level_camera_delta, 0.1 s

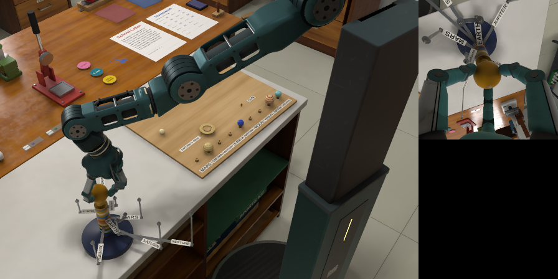R -276 951 804, -24 97 -1, -97 -24 -9, 44, tips 0 -32 152, 25 14 151, -26 15 152. Base. Camera 1167, 1 69 73, 100 -2 0

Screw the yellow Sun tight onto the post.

R499499501499552501485t500515494i483492493m519491492 B500500500
